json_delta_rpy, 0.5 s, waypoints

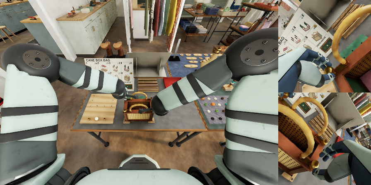R 423 -89 170, -1 -1 -100, 99 -11 -1, 28, tips 13 19 104, 20 60 105, 5 60 105, -8 34 55. L 515 93 161, 0 0 -100, -100 -9 0, 14, tips 12 -26 104, 20 -51 105, 5 -54 104, -9 -36 47. Base. Head 0 50. Camera 131 0 681, 64 0 -77, 0 -100 0

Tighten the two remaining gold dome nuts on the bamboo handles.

{"right": {"position": {"x": -0.2, "y": -0.1, "z": 0.1}, "thumb": {"thumb_x": 0.1, "thumb_y": -0.6, "thumb_z": 0.0}, "index": {"index_x": 0.0, "index_y": 0.1, "index_z": 0.0}, "middle": {"middle_x": 0.0, "middle_y": 0.1, "middle_z": 0.0}, "ring": {"ring_x": 0.0, "ring_y": 0.4, "ring_z": -0.4}}, "left": {"position": {"x": -0.3, "y": -1.1, "z": -8.7}, "grip": 0.00, "thumb": {"thumb_x": 1.2, "thumb_y": -10.2, "thumb_z": -2.7}, "index": {"index_x": -1.3, "index_y": 6.2, "index_z": -1.9}, "middle": {"middle_x": 0.0, "middle_y": 3.9, "middle_z": -1.2}, "ring": {"ring_x": 0.5, "ring_y": 0.4, "ring_z": 0.3}}, "head": {"pan": 0.1, "tilt": 0.0}}
